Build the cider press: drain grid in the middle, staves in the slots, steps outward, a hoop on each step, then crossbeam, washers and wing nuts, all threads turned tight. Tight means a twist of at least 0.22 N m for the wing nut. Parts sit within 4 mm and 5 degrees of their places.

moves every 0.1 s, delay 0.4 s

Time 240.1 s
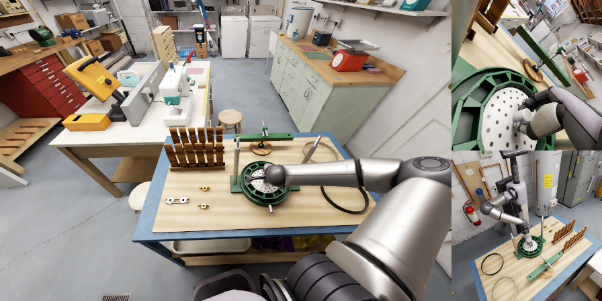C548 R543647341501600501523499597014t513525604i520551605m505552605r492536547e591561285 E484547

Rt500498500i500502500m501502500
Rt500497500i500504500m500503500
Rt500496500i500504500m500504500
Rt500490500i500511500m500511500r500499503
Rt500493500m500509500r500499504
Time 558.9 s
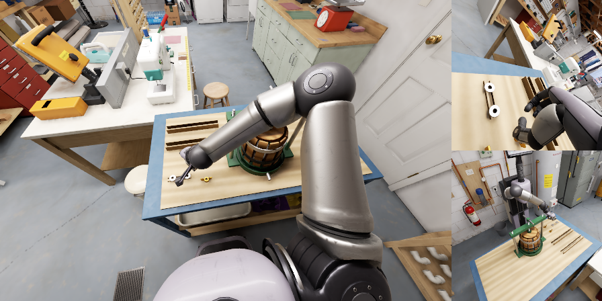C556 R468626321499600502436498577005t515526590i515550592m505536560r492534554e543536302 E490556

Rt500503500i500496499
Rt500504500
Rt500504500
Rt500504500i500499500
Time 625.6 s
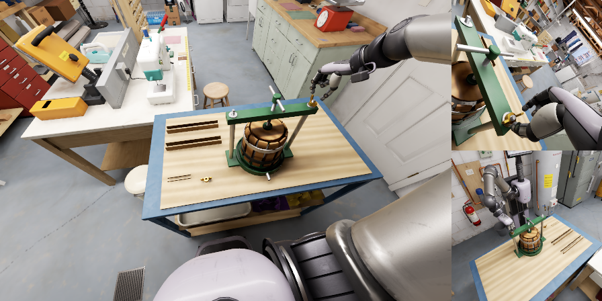C556 R572575353500600500451500587015t513520605i513559605m505537562r492534555e566513265 E490556

hold
R499498500
hold
hold
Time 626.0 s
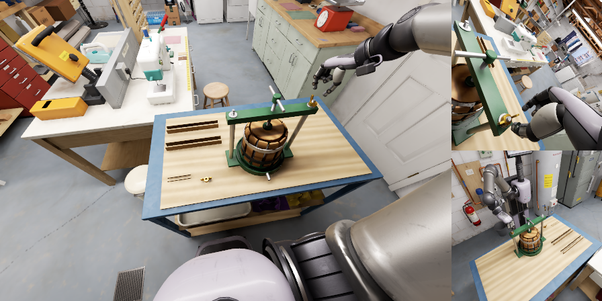C556 R572571353500600500451500587015t513520605i513559605m505537562r492534555e564512265 E490556

B500496499
B501487497
B501479496
B501481497
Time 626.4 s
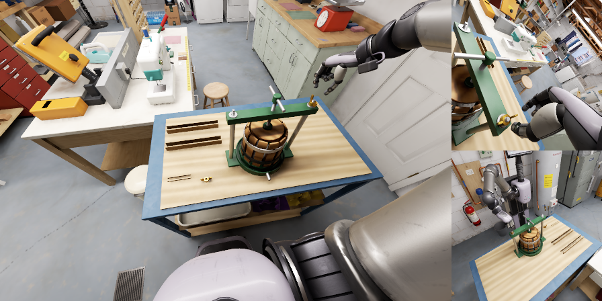C556 R572570353500600500451500587015t513520605i513559605m505537562r492534555e564512265 E490556

hold
hold
hold
hold
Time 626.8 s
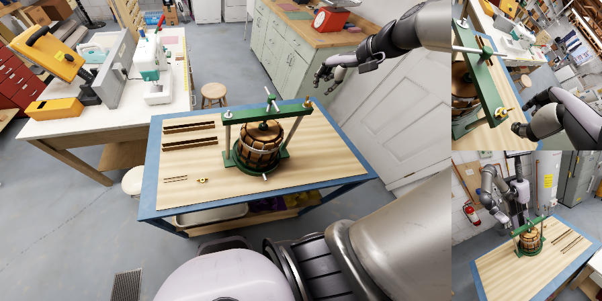C556 R572571353500600500451500587015t513520605i513559605m505537562r492534555e563512265 E490556

hold
hold
hold
hold
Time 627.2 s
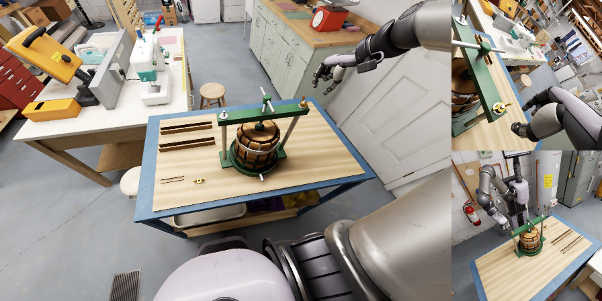C556 R572570353500600500451500587015t513520605i513559605m505537562r492534555e565512265 E490556

hold
hold
hold
R499489500
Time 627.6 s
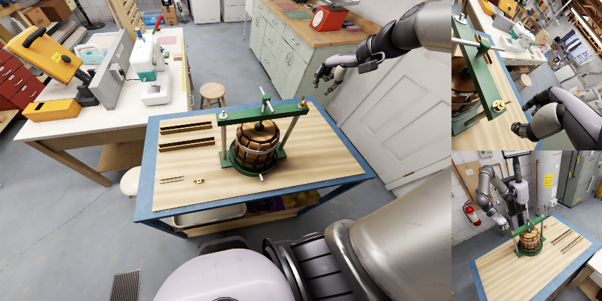C556 R572571353500600500451500587015t513520605i513559605m505537562r492534555e564512265 E490556

R498479499
R498471499
R499472499e492497500
R499481499
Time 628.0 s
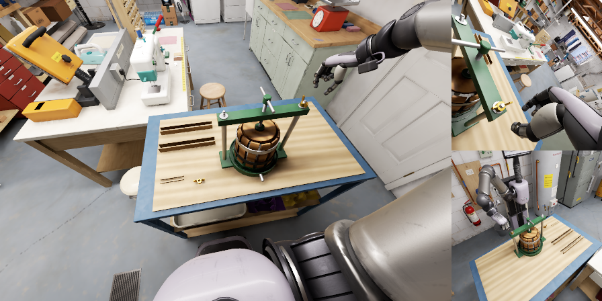C556 R572569353500600500451500587015t513520605i513559605m505537562r492534555e563512265 E490556

hold
hold
R499499500
hold
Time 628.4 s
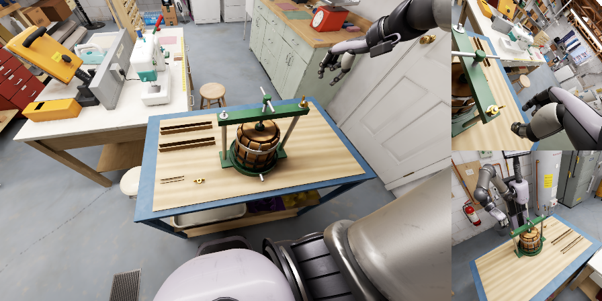C556 R572561353500600500451500587015t513520605i513559605m505537562r492534555e561511265 E490556

hold
R496500499499500500500
R490503499497499501500
R480506498494499502500e500501503
R468510497491498502500e500501504
R456513495487498502500e499502505
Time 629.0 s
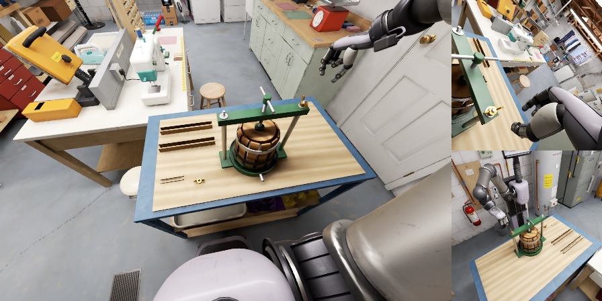C556 R571560353500600499451500587015t513520605i513559605m505537562r492534555e561511265 E490556

R447515492484498501500e497502508
R439517488482498500500e496503509
R433517483481498498500e496503510
R430517478480499496500e496503511
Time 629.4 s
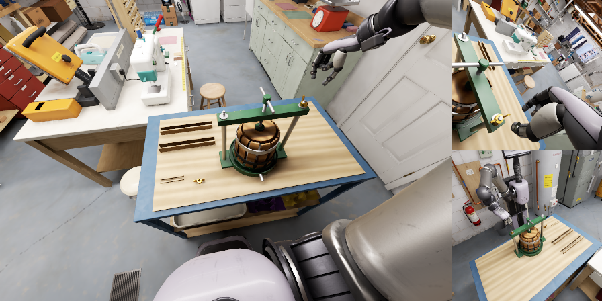C556 R560564352498599488449509585015t513520605i513559605m505537562r492534555e560511266 E490556

R429514474481500493500e495503511
R430512470484501490500e495503512
R427509466487501488500e495504511
R416507457491501486500e494504511
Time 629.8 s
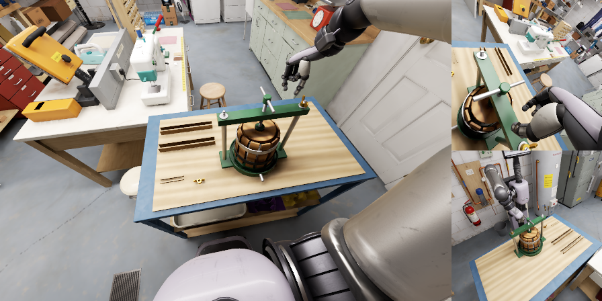C556 R538570345501594465448530580015t513520605i513559605m505537562r492534555e559512269 E490556

R487496495501500499500i499512503e502501500 B500500500
R489498496500500499500i499516504e504501500
R503501503500500500500i499517503e505502500
Re501501503
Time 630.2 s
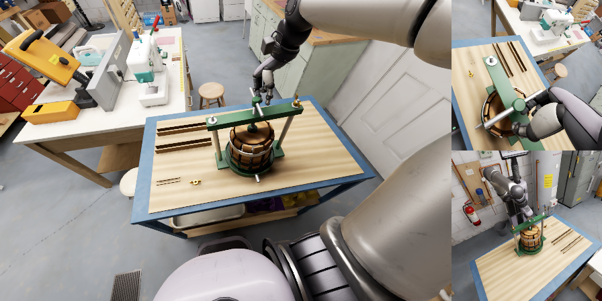C556 R518572337512588454456546577008t513520605i514546602m505537562r492534555e551512271 E490556

hold
R475496489i502502500
Ri502500500
Ri503499500
